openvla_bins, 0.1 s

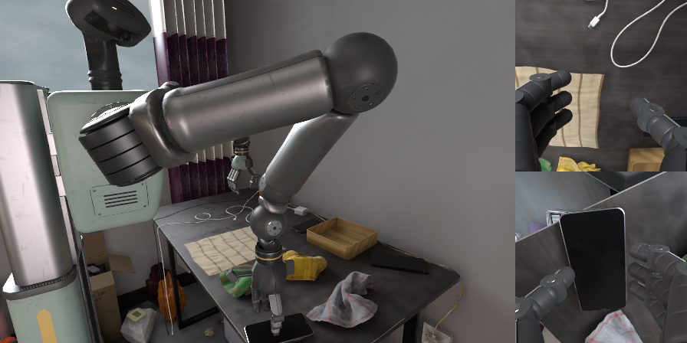R 30 333 651, 3 97 24, -24 -22 95, 55, tips 0 -37 145, 23 35 147, 0 35 147, -23 36 147. L -60 70 1226, 4 97 23, 86 -15 49, 60, tips 0 39 145, 23 -38 147, 0 -38 147, -23 -38 147. Base. Camera 1255, -4 -97 -23

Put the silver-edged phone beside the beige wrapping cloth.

128 125 128 128 128 128 110 128 128 128 128 128 128 128 128 128 128 128 128 128 125 128 128 128 128 121 128 128 128 128 128 128 128 128 128 128 128 128 128 128 128
